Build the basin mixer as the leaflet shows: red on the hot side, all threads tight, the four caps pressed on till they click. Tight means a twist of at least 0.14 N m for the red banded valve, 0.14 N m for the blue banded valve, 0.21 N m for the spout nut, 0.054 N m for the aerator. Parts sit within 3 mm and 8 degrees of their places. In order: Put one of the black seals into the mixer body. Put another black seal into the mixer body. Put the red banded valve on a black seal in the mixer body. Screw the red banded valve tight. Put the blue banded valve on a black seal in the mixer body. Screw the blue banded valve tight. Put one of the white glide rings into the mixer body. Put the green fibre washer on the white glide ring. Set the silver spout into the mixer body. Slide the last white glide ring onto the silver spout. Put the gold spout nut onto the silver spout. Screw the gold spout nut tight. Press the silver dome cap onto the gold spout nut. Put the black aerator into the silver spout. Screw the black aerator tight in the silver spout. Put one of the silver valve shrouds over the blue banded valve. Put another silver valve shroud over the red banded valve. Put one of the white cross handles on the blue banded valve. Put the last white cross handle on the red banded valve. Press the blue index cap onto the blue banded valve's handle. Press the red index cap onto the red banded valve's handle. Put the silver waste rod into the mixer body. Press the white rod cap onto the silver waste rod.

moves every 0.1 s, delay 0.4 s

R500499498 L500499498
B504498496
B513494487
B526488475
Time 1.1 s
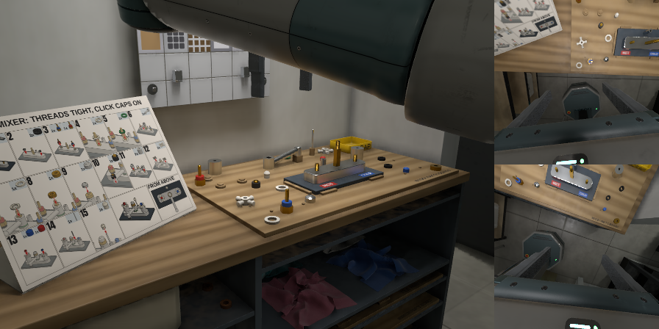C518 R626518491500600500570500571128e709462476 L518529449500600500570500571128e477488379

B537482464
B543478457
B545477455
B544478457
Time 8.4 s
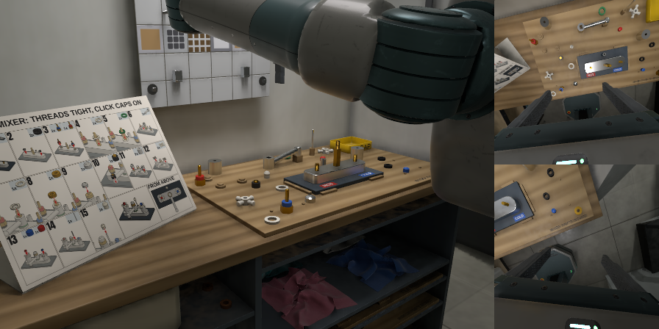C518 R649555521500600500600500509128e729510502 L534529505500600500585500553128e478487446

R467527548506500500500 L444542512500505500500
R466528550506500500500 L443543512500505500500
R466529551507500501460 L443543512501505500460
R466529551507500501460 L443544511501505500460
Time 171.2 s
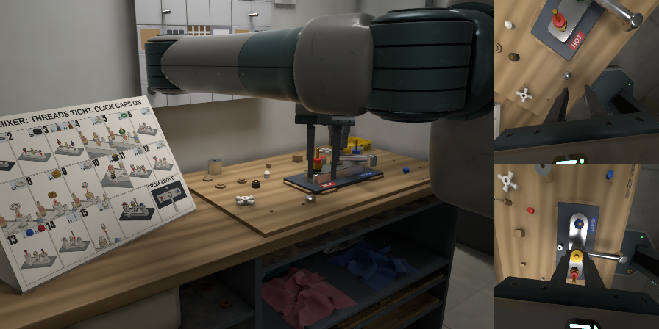C518 R563577530500600500534500406029e647509538 L544582480500600499598500482041e469514441

R500499499501576500500
R500499499501576500500
R500499499500576500500
R500499499500576500500
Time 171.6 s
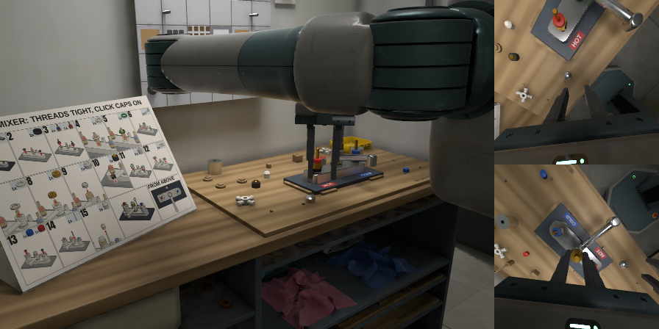C518 R563577530500600500462500407029e647509538 L544582480500600499598500482041e469514441

R500499499501576500500e499498500
R500499499501576500500
R500499499501576500500
R500499499500576500500
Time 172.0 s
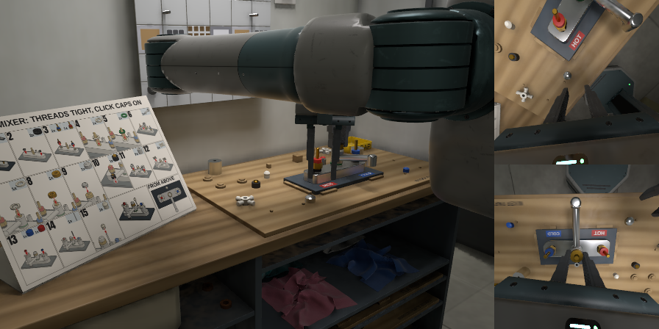C518 R563577530500600500403500476029e647509538 L544582480500600499598500482041e469515441

R500499499500572500500
R500499499501553500500
hold
hold
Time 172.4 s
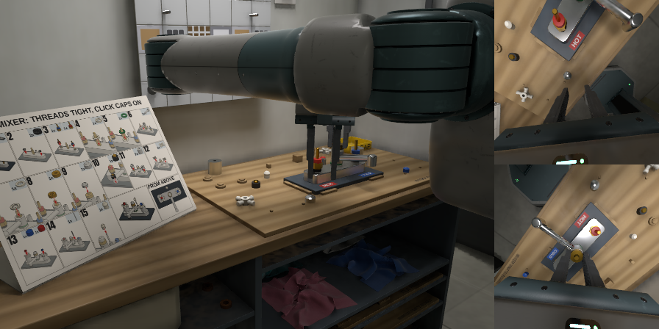C518 R563577530500600500412500547029e647509538 L544582480500600499598500482041e469515441

hold
hold
hold
R500499499500501500515
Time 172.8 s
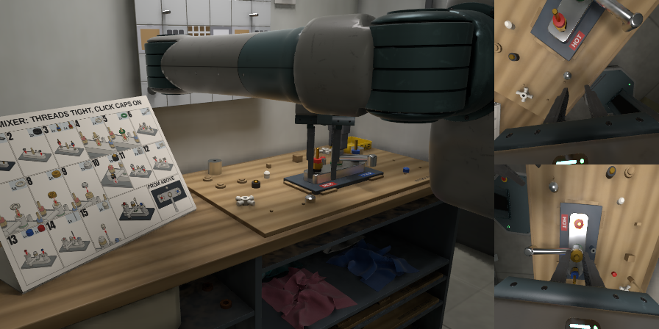C518 R563577530500600500450500587029e647509538 L544582480500600499598500482041e469515441

R500499499500501500513
hold
R500499498501500500500
R500499498501496500500e499497500
R500499499501476500500
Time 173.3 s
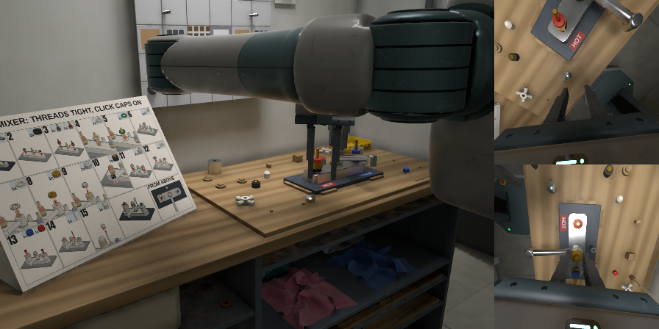C518 R563577530500600500452500588044e647509538 L544582480500600499598500482041e469515441

R500499499500453500500
R500499499500435500500
R500499499500426500500
R500499499500423500500
